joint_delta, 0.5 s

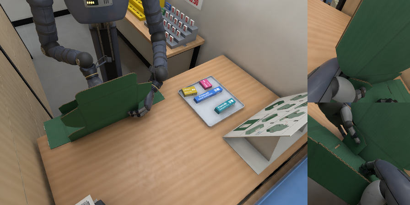R joints -4 13 -33 119 -7 -65 21, 426 -58 8, 15 4 -99, 94 30 15, 96, tips 15 -7 123, 21 106 124, 4 105 125, -13 107 122, -28 103 103. L joints 4 14 -15 96 61 -44 36, 520 40 51, 2 -94 -34, -97 -9 21, 16, tips 15 -34 123, 21 -64 125, 4 -65 125, -13 -66 122, -27 -63 109. Torso joints 730. Base. Camera 1011 -13 734, -58 20 -79, 27 96 4

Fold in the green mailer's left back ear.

R512497499477527477491487t501500500i500500500m504486503r500499500l500501499 L489513509522477486529531t500518501i499486500m500488500r500490500l500485500 B500500500
